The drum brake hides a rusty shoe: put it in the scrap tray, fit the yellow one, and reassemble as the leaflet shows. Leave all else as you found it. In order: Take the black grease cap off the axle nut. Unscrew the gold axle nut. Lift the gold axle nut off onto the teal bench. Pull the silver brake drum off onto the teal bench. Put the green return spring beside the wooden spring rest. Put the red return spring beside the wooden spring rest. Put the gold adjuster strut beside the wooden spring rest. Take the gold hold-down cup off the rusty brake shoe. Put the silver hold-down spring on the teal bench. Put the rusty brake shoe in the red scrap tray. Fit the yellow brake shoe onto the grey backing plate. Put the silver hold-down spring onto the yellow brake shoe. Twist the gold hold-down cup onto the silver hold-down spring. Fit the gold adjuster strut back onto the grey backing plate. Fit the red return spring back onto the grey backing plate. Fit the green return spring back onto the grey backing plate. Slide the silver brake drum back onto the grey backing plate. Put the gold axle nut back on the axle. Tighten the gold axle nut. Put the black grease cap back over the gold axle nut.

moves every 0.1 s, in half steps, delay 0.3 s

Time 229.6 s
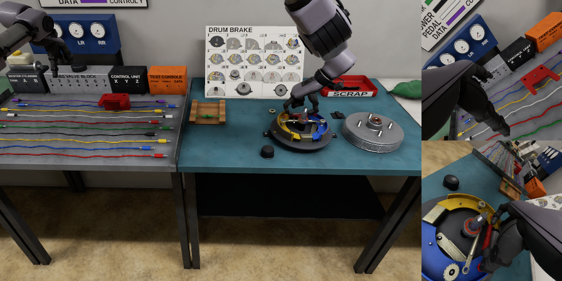C539 R577643465506600500401506516033t515514610i524580612m505545563r488543556l472540550e560550409 L366603483500600500498500400096t515512623i526395624m505394625r484394622l460398603e361562377

R498502501
hold
R500504500
R500506500500500503500
R503508500500500507500
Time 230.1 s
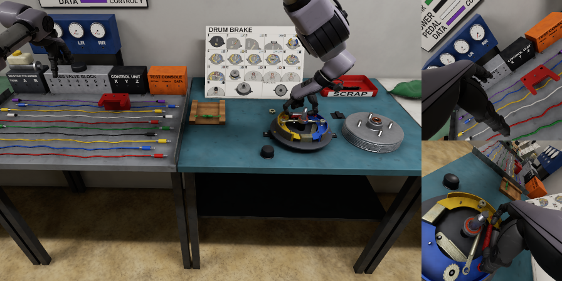C539 R577644465506600500401506516033t515514610i524580612m505545563r488543556l472540550e559551410 L366604483500600500498500400096t515512623i526395624m505394625r484394622l460398603e361562377

R503508500500500510500
R500504500500500507500
hold
R500500497499500498500
R502500499
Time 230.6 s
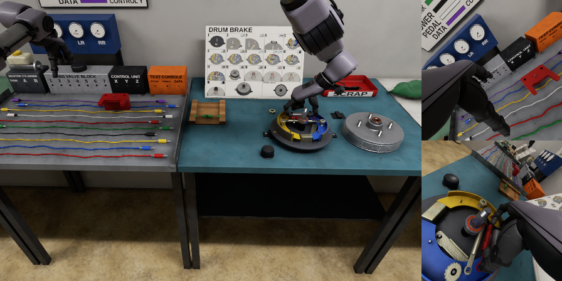C539 R577645466501600500401501516033t515514610i524579612m505545563r488543556l472540550e558551415 L366603483500600500498500400096t515512623i526395624m505394625r484394622l460398603e361562377

R500500500500500500500
hold
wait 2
R500496500t501504500i499496499
R500490500t500501500i500499500
Rt500499501i500501501
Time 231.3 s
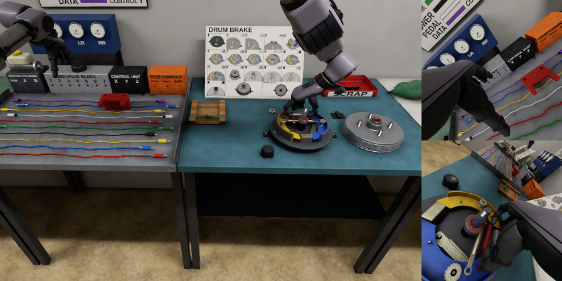C539 R577645465501600500401501516033t515514610i524579612m505545563r488543556l472540550e558551415 L366604483500600500498500400096t515512623i526395624m505394625r484394622l460398603e361562377

Ri500501502
Rt500496504i500503504m500499505r500498504l500498504
R500496500m500499506r500499505l500499504
R500480500m500500506r500499505l500499505
R500468500m500500506r500499505l500499505
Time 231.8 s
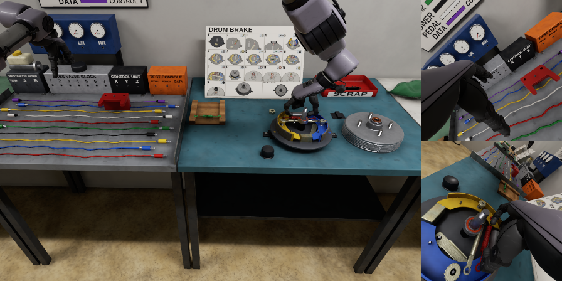C539 R577644465501600500401501516034t515513611i524580613m505545563r488543556l472540550e559551414 L366603483500600500498500400096t515512623i526395624m505394625r484394622l460398603e361562377

R502474499m500499505r500499504
Rm500499504r500499504l500499503
hold
hold
R498472501t500502498i500498498
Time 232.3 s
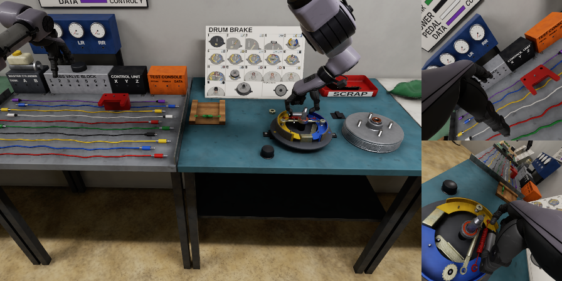C539 R577639465501600500401501516038t515510615i524582616m505544572r489541564l473538558e562549409 L366604483500600500498500400096t515512623i526395624m505394625r484394622l460398603e361562377

R491448502t501505494i500495494
R458462507t500505494
R415496514t500502500i500499500
R389512519t500504499i500497499m500500498r500500498l500500499
R390512521501502502500t500500499i500500499m500501500r500499500l500500501
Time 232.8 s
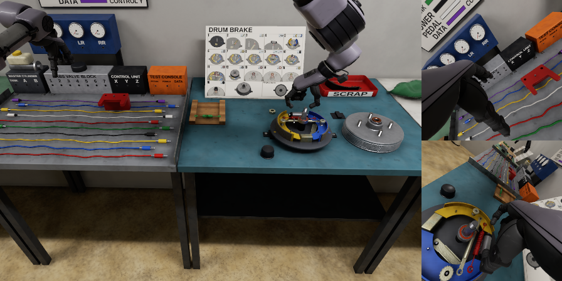C539 R577633466501600500401501516033t515513612i524579613m505543574r489540566l473538559e565545405 L366603483500600500498500400096t515512623i526395624m505394625r484394622l460398603e361562377

R397512520t500503498i500497498m500500499r500500499l500500499
R391514522t500504499i500497499m500500497r500500497l500500497
R390514521500500503500t500505499i500495498l500500497
R395512520t500498500i500502500m500500502r500500502l500500502
R396512519l500500503
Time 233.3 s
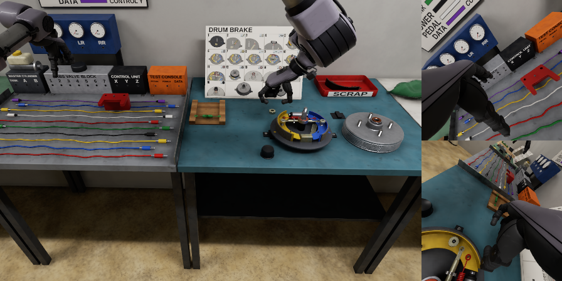C539 R551634470501600500401501517028t516517609i524576610m505544573r489540565l473538559e557553398 L366604483500600500498500400096t515512623i526395624m505394625r484394622l460398603e361562377

R392514519500502500500
R393512518i500501500
R395512520
R397512520
R403512518
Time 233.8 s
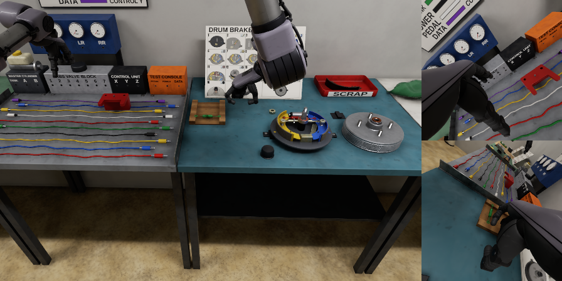C539 R522638475500600500402500517028t516517609i524576610m505543574r489540566l473538559e534566399 L366603483500600500498500400096t515512623i526395624m505394625r484394622l460398603e361562377

R422514514501500502500
R447514510
R478510504
hold
R500500500
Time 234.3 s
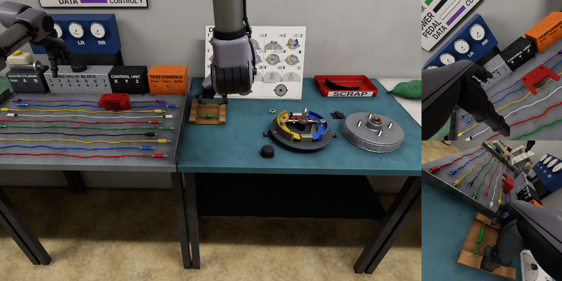C539 R496641480499600500402499518028t516516609i524576610m505543574r489540566l473538560e508573403 L366603483500600500498500400096t515512623i526395624m505394625r484394622l460398603e361562377

hold
R500502500
R501520502500502500500
R501538502
R500544500500502500500
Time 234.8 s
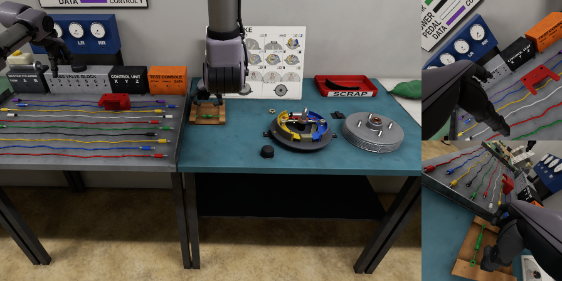C539 R493643481499600501402499518028t516516609i524576610m505543574r489540566l473538560e505573404 L366603483500600500498500400096t515512623i526395624m505394625r484394622l460398603e361562377

R500540500
R500530500
R500518500
R501508502
R500502500
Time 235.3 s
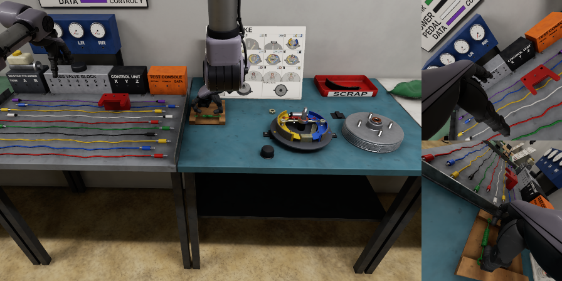C539 R493652481499600500402499519028t516516609i524576610m505543574r489540566l473538560e505573406 L366603483500600500498500400096t515512623i526395624m505394625r484394622l460398603e361562377

R500500500
hold
Rt500504500i500498500
Rt500507500i500495500
Ri499492500
Ri500495500
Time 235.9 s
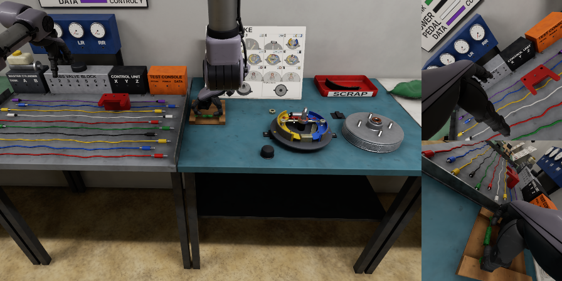C539 R493654481499600500402499519028t516517609i524576610m505543574r489540566l473538560e505573407 L366604483500600500498500400096t515512623i526395624m505394625r484394622l460398603e361562377

Rt500499500i500499500
Rt500501499i500497499m500500499r500500499l500500499
Rt501502499m500500497r500500497l500500498
Rt501504499i500495499l500500497
Rm500500497r500500497
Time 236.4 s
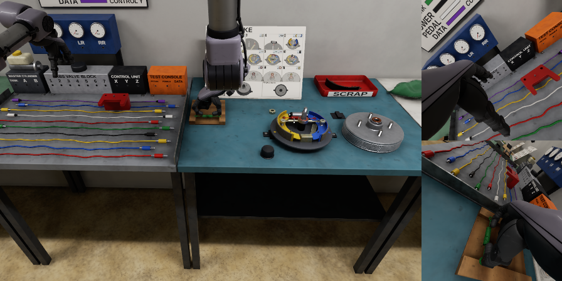C539 R493653481499600500402499519020t515522609i523571610m505543574r489540566l473538559e505573407 L366603483500600500498500400096t515512623i526395624m505394625r484394622l460398603e361562377

Rt501506499m500500497r500501497l500500498
Ri500494498m500500497l500501498
Rt501507498i500493498m500500497r500501498
R500496500t501508498m500500497r500501497l500501498
R500488500i499492497m500500497l500501498
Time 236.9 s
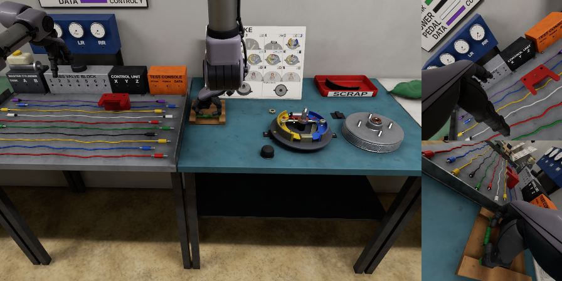C539 R493653481499600500402499519020t515521609i523570610m505544570r489541562l473538556e505573407 L366603483500600500498500400096t515512623i526395624m505394625r484394622l460398603e361562377

R500482500t501507498i500493497m500500497r500501497l500501498
R500474500m500501498l500501498
R502456499498504501500t501506498m500501498r500501498l500501498
R509444496498512501500
R531458484500542500500i500494498
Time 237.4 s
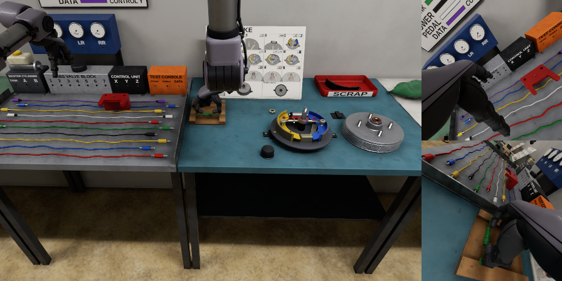C539 R493651481499600500402499519020t515522609i523570610m505544565r488543557l472540553e505573406 L366603483500600500498500400096t515512623i526395624m505394625r484394622l460398603e361562377

R551478471499572498500
R561488461500588500500
R563490464501590502500
R563490464500590500500
R563490464502590499500
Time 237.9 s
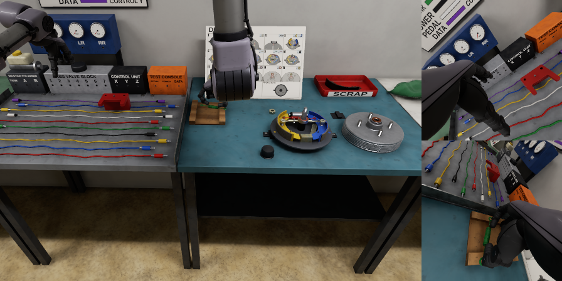C539 R501641477500600499415500553021t515522609i523570610m505545563r488543556l472540551e510572393 L366604483500600500498500400096t515512623i526395624m505394625r484394622l460398603e361562378

R561490464502590499500
R563490464502592499500
R562490466500590497500
R561490464500590497500
R561492464500590497500
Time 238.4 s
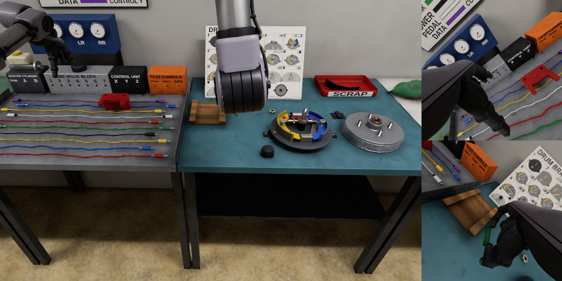C539 R517638467499600500482500598021t515522609i523570610m505545563r488543556l472540551e512565370 L366604483500600500498500400096t515512623i526395624m505394625r484394622l460398603e361562377

R563492464500590497500
R562492466500588497500
R562490466500590497500
R563490464499592498500
R565490466499590498500
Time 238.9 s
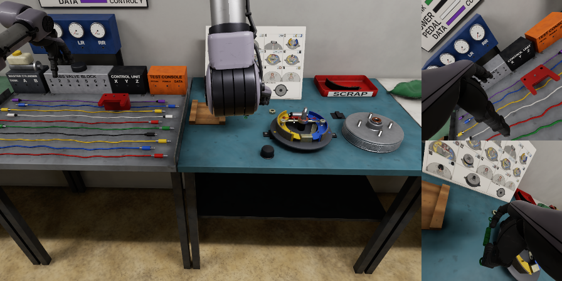C539 R534635458500600500560500580020t515522609i523570610m505545563r488543556l472540551e508561362 L366603483500600500498500400096t515512623i526395624m505394625r484394622l460398603e361562377

R566490465499592498500
R566492465499590498500
R571490468498570497500
R581488471496550498500
R591490471497526500500
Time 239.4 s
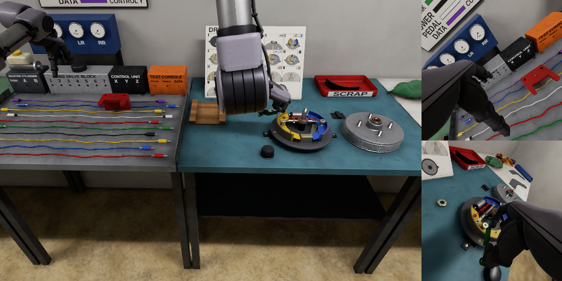C539 R551632449500600501600500510021t515522609i523570610m505545563r488543556l472540551e512563366 L366603483500600500498500400096t515512623i526395624m505394625r484394622l460398603e361562377

R592498476
R571524481
R544550489
R516560495
R504552499
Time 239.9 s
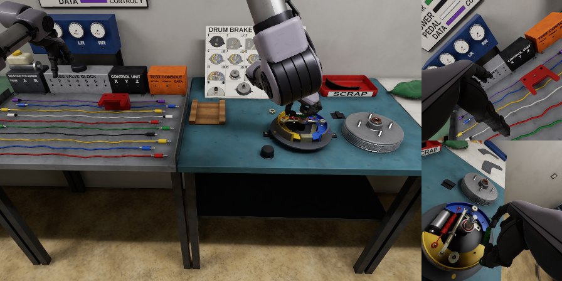C539 R573630442501600500598499479020t515522609i523570610m505545563r488543556l472540551e534558369 L366604482500600500498500400096t515512623i526395624m505394625r484394622l460398603e361562377

R500530500
R500510500
hold
hold
hold
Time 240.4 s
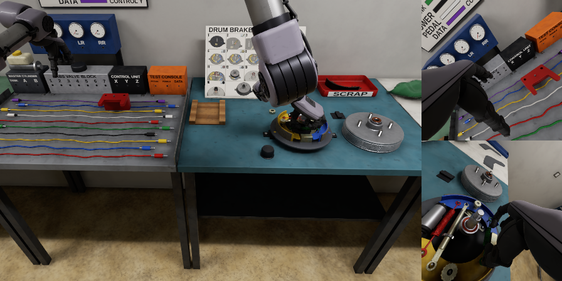C539 R577642441501600500598499479021t515522609i523570610m505545563r488543556l472540551e534560373 L366603483500600500498500400096t515512623i526395624m505394625r484394622l460398603e361562377

R498498501500500493500
R497498500499500486500
R496500501
R498502501501502494500
R503504500
R500506500500500500500
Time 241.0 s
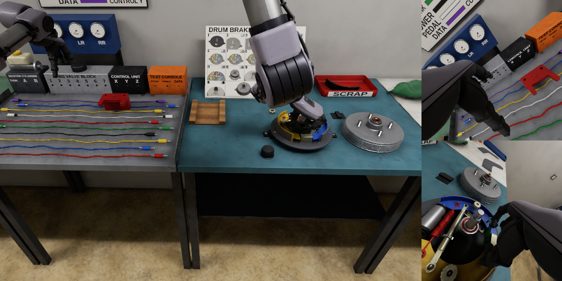C539 R577642441506600499598494479020t515522609i523570610m505545563r488543556l472540551e532561374 L366604483500600500498500400096t515512623i526395624m505394625r484394622l460398603e361562377

R500508500
R500506500
R500504500
R502502499
R503502500
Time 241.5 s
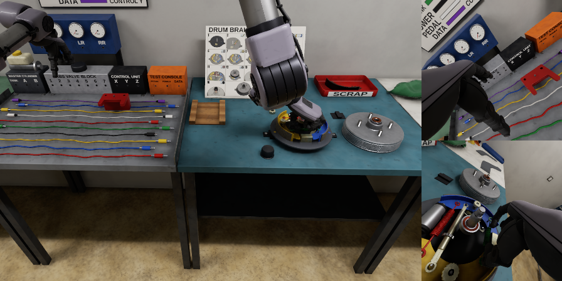C539 R577643441508600499597492479020t515522609i523570610m505545563r488543556l472540551e530562375 L366603483500600500498500400096t515512623i526395624m505394625r484394622l460398603e361562377

hold
R500504500
R500506500500500503500
R502508499500500507500
R503506500501500512500
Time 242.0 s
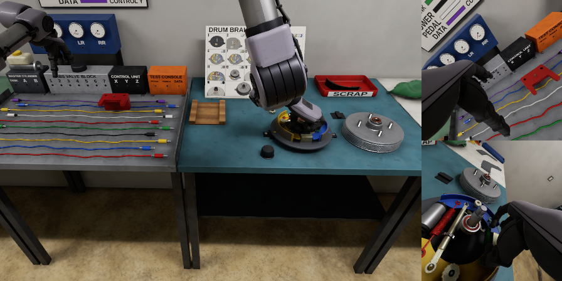C539 R577644441508600500597492479020t515522609i523570610m505545563r488543556l472540551e530562375 L366603483500600500498500400096t515512623i526395624m505394625r484394622l460398603e361562377

R502504499500500510500
hold
hold
Rt501504499i500496498
R500498500t500501500i500498500
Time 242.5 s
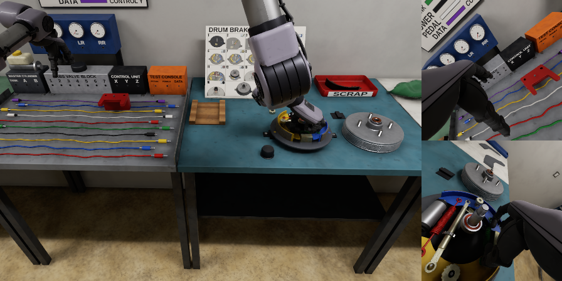C539 R577646441501600500598499479021t515521609i523570610m505545563r488543556l472540551e532561375 L366604483500600500498500400096t515512623i526395624m505394625r484394622l460398603e361562377

Rt500499500i500501500
hold
Rt500498500i500502500
R500496500t500496500i500505500m500499504r500498504l500498503
R500472500t500495500i500506500m500500506r500499505l501498505
